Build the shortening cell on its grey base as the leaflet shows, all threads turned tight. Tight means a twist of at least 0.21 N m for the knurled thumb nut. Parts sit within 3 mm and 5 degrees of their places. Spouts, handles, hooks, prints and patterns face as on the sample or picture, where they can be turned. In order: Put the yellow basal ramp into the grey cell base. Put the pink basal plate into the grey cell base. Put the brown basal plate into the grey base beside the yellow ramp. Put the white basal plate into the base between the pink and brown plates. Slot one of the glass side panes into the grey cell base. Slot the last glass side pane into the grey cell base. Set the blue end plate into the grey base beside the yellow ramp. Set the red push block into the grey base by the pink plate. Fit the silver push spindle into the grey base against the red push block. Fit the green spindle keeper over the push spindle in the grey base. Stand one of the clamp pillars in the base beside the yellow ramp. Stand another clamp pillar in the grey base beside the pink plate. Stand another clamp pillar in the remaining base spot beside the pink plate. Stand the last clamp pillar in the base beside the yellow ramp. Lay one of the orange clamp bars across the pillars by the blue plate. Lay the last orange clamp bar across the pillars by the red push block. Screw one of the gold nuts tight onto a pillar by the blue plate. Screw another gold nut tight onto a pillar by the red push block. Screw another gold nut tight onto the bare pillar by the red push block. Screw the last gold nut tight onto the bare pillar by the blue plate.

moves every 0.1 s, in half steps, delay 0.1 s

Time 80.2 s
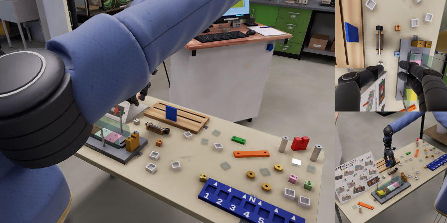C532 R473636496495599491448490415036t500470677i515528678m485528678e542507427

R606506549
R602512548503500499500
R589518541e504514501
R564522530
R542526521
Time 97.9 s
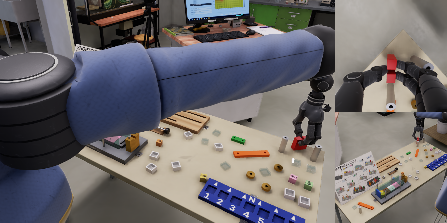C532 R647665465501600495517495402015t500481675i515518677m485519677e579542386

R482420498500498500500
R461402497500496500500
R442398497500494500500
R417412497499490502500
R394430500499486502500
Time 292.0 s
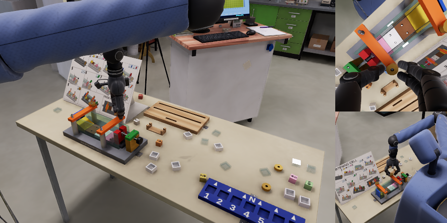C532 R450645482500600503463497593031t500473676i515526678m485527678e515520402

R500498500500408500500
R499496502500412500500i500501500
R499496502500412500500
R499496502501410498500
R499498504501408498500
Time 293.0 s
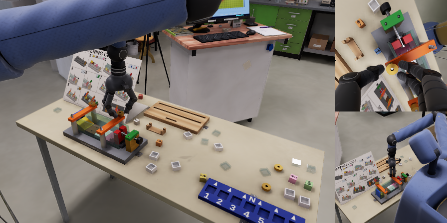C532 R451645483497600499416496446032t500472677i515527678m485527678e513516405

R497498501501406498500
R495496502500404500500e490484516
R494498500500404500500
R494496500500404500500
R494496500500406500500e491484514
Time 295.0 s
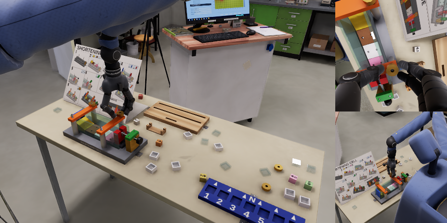C532 R450646483504600501578497562032t500472677i515527678m485527678e508505412

Rt500505500i500495500m500495500
R499496497500502500500
R499496497500504500500t500505500m500495500
R496496499501506498500t500501500i500499500m500499500
R496498499501506498500t500504499i500497499m500496499
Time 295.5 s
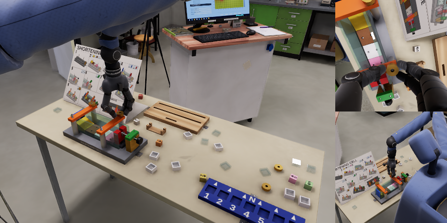C532 R450646483503600501579497561024t500476677i515523678m485524678e508505411

R496498501500510500500t500509496i500493497m500492497
R496498501500520500500t500514495i500490497m500488496
R497496501500538500500t500512495
R497496501500558500500t500512496i500491498m500488496
R497496501500580500500t500511496
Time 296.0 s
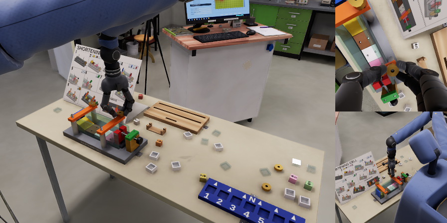C532 R450646483504600500589496546021t500479676i515521677m485523678e508506412

R497496501500590500500t500512496e504514499
R497496501500594500500i500491497m500487496
R497496501500594500500e505516498
R497496501500596500500
R497496501500596500500e506516494
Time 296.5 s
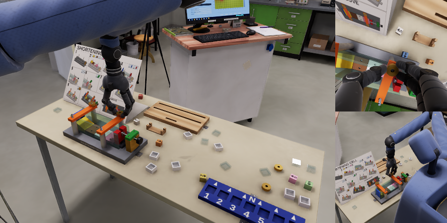C532 R450646484503600497593496464020t500479676i515521677m485523678e509510412

R500496500500598500500
R500496500500598500500
R498496499500600500500e508518488
R498496499500598500500
R498496499500598500500
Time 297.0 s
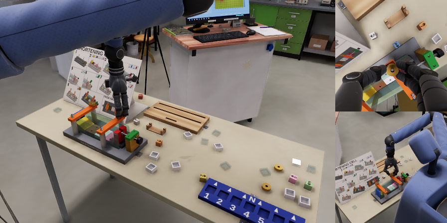C532 R451646484500600496527496404020t500478676i515521677m485522678e511514410

R499496497500598500500e512518479
R499496497500596500500
R498496499500596500500
R499496497500596500500e508516482
R497496497500594500500
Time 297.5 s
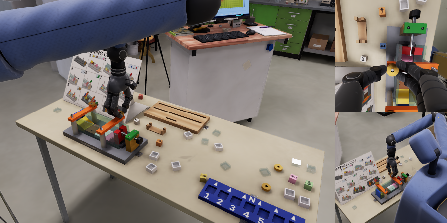C532 R451646483498600497439496421020t500478676i515521677m485522678e513519406

R496496499500594500500
R496496499500594500500e508516482
R497496497500596500500
R496494499500594500500e508516484
R496496499500594500500
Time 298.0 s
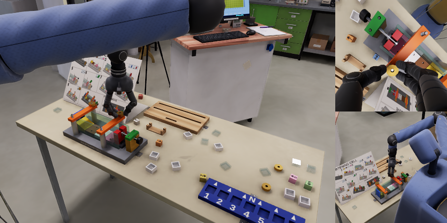C532 R451646482497600500400497499020t500478676i515520677m485522678e515523402

R496496499501592498500e506510489
R496494499501592498500
R496494499500590500500e502508494
R496496499502590501500
R496496501501590498500e502508501
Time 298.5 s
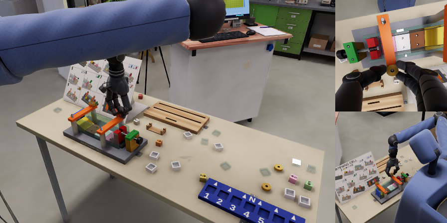C532 R451646482499600502435498576020t500478676i515520677m485522678e516525401

R496494501500590500500
R496494501500592500500e502506501
R496494501500592500500
R496494501501578498500e497500508
R498494499501548498500e496488505
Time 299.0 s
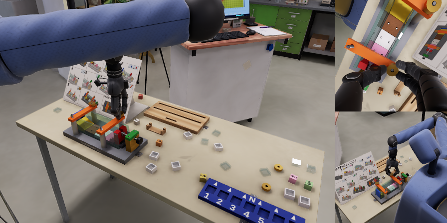C532 R450646482502600503516497599020t500478676i515520677m485522678e516527403

R498494499500522500500
R498494499500516500500
R498494499500514500500e501498496
R498496499501512498500
R498494499501512498500
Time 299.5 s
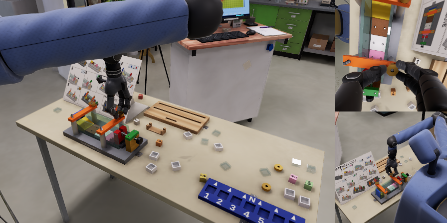C532 R450646482503600502544497590020t500478676i515520677m485522678e515525404

R498494499500514500500
R498496499500514500500
R496496499500512500500e504520495
R496494499500512500500e511558485
R499494497500512500500t500509497i500495499m500491497e513580481
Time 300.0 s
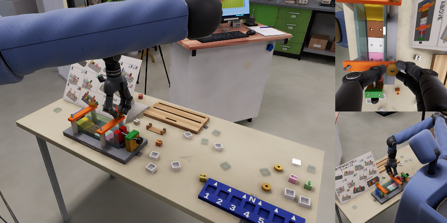C532 R450646482503600502555497583020t500478676i515520677m485522678e515527405

R499496497501508498500i500496499e509560486
R499496497i500495498e505520491
Rt500511496i500494498m500490497
Rt500513495i500492497m500488496
Rt500509496i500494498m500491497
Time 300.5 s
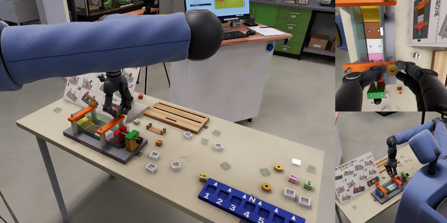C532 R450646482503600502560496580021t500478676i515521678m485522678e517538403

R498496499500496500500t500503499i500498499m500497499e498492499
R496494499500488500500t500499500i500501500m500501500e498478499
R496494499500470500500t500498500i500503500m500503500e499458497
R499492497500448500500t500497500i500504500m500504500e494444498
R499492497500428500500t500496500i500503500m500504500e499464489
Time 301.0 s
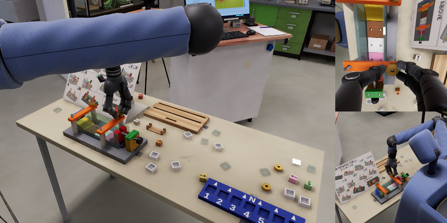C532 R450646482503600502551497586024t500476676i515523678m485524678e516533403

R499494497500416500500i500503500m500502500e500488487
R501496498500410500500
R501496498500408500500t500499500
R500496500500408500500e505496487
R500498500500406500500
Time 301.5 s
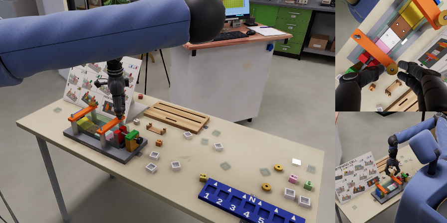C532 R450645482500600503475497597032t500472677i515526678m485527678e516527401

R499498502501408498500e503492492
R500498500501408498500
R499496502500408500500
R499496502500408500500e498492499
R499498502500410500500
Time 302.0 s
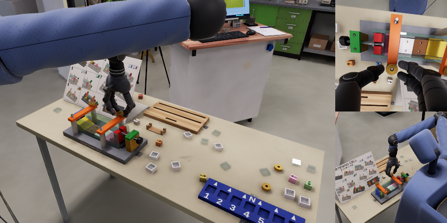C532 R451645482498600502409497541032t500472677i515526678m485527678e516525401

R497496503500408500500
R497496503500408500500e497492508
R497498503501410498500
R497498503501408498500e493484514
R496498501500406500500
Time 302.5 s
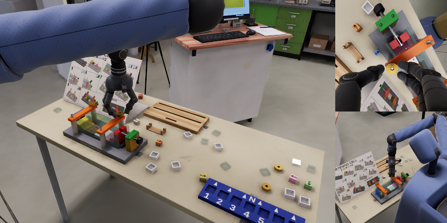C532 R451645483497600499407496464032t500472677i515526678m485527678e515522403

R495496502500404500500
R496496501500404500500e493488514
R496496501501404498500
R494496500501404498500e494488513
R492498499500404500500e491486514
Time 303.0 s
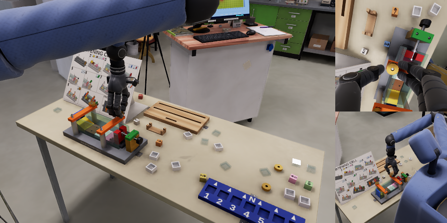C532 R451645484499600496479496402032t500472677i515526678m485527678e512518408

R494498500500404500500e492484510
R494496500500404500500
R494496498500406500500
R495498496500408500500
R495498496500408500500
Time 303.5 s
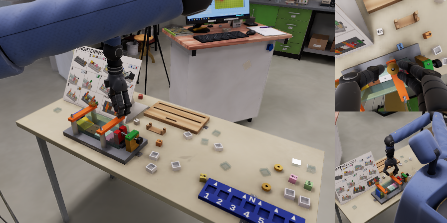C532 R450645484502600496565496424032t500472677i515526678m485527678e510514411

R494496498500406500500
R494496498501404498500
R495498496500406500500
R496500494500406500500
R498500495500408500500e504494489
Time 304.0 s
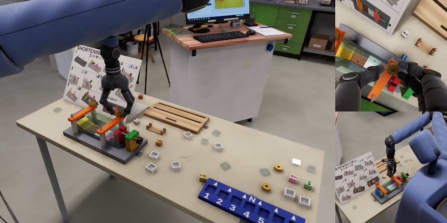C532 R449645483504600498600496494032t500472677i515526678m485527678e510512411

R498500495500416500500
R497500497500438500500
R496500499500472500500
R498498499500494500500
hold
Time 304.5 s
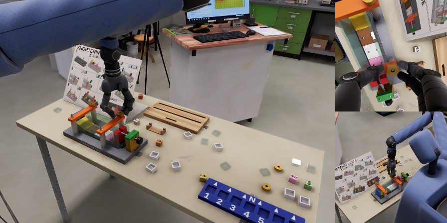C532 R449646483504600501578496562032t500472677i515526678m485527678e510511410

hold
R496496499500502500500t500505500i500496500m500494500
R498496499500504500500
R498496499500506500500t500505500i500496500m500494500
R496498499500506500500t500501500i500499500m500498499
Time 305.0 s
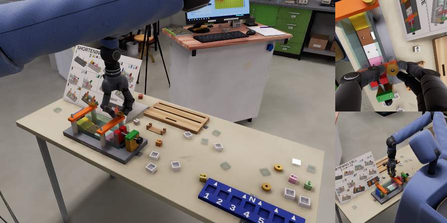C532 R450646483504600501579497561026t500475677i515524678m485524679e510511410

R496498501500508500500t500503499i500498499m500496498
R496498501501514498500t500506498i500496499m500494498e499500502
R496496501501532498500t500505498i500497499
R496496501500554500500t500505498i500497499m500494498
R497496501500574500500t500506498i500496499m500492498e501510503
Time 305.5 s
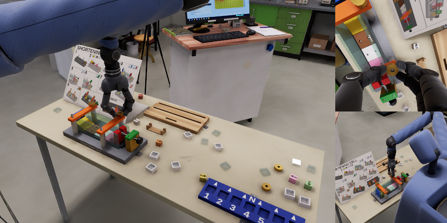C532 R450646483504600500587496548021t500479676i515521677m485523678e510511411

R497496501500588500500t500508497i500494498m500491497
R497496503500592500500t500509497i500493498m500490497
R499496504500596500500t500510497i500493498m500489497e505514498
R499496502500596500500t500512496i500491497m500488496
R499496502501596498500e506514494
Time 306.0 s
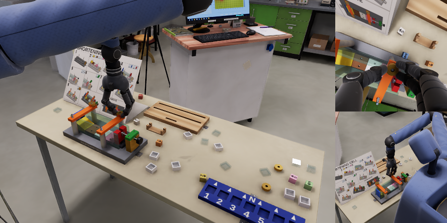C532 R450646483503600497595496470019t500479676i515520677m485522678e510514411

R499496502501598498500t500513495i500491497m500487496
R499496502500600500500e508516488
R500496500500600500500
R501496498500600500500
R501496498500598500500e508518484
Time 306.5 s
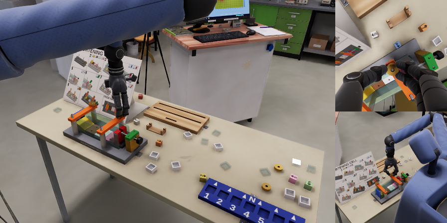C532 R450646484501600496532496405018t500480676i515520677m485521678e512518410

R501496498500598500500
R499496497501596498500
R499496497501594498500e508514484
R499496497500594500500
R499496497500594500500
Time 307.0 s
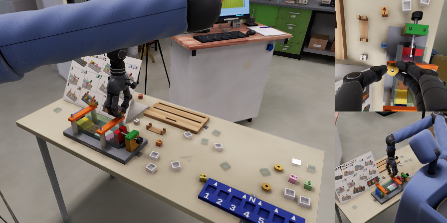C532 R451646484498600497451497413018t500480676i515520677m485521678e514522406

R497496497500594500500e509516480
R497496497500596500500
R497496497500594500500e505510485
R497496497500590500500
R495496496500590500500
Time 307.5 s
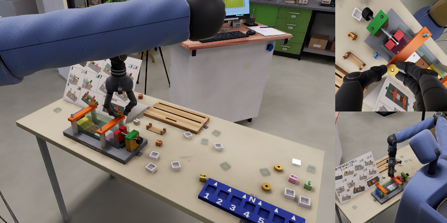C532 R451646483497600500400497494018t500480676i515520677m485521678e516526402

R495496496500590500500e503510491
R494496498500590500500
R494496498500590500500
R494496498500592500500e501508498
R494496498500590500500t500512496m500488496
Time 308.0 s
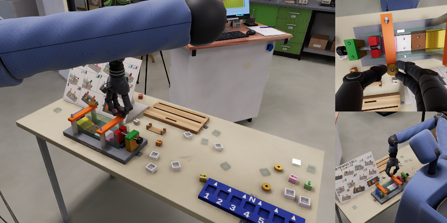C532 R451646482499600503430497572018t500479676i515520677m485521678e517529400

R494496500500590500500
R494496500500590500500
R494496500500590500500e497506508
R494496500500586500500t500511496i500493498m500489496
R496496501501562498500e498492506
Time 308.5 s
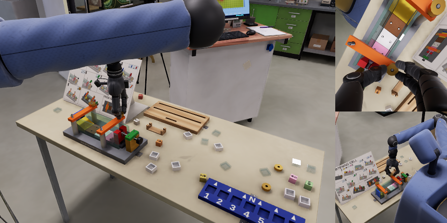C532 R450646482502600503510497599018t500479676i515519677m485521678e516530402

R496496499501536498500m500490497
R496496499500520500500t500509497i500495498m500491497e501494496
R496496499500518500500t500507497m500492497
R496496499500518500500t500506498i500496499m500493498
R496496499500518500500
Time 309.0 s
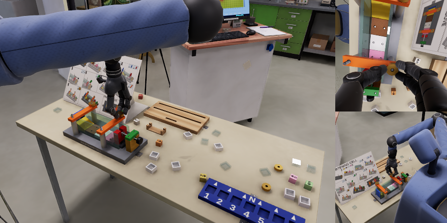C532 R450646482503600502546497589019t500479676i515520677m485521678e515528404

R496496501500518500500t500507497m500492497
R496496501500516500500i500495498e508548490
R498496499500514500500e513572481
Rt500509497i500494498m500491497
Ri500495498
